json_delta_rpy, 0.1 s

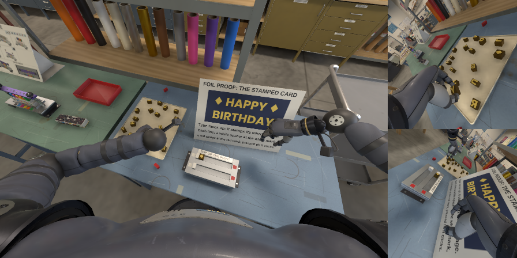R 400 -300 133, 1 5 -100, 34 94 5, 21, tips 15 22 125, 15 72 126, 7 43 74, -10 40 66, -21 39 59. L 418 200 81, 4 3 -100, -71 -70 -5, 9, tips 15 -30 124, 15 -64 125, 6 -44 67, -10 -40 59, -21 -40 54. Base. Camera 119 2 676, 52 2 -85, 3 -100 0

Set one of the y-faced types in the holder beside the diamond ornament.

{"left": {"position": {"x": -5.0, "y": -18.0, "z": 3.7}, "rotation": {"roll": 0.1, "pitch": 0.4, "yaw": -4.3}, "grip": 0.00}}
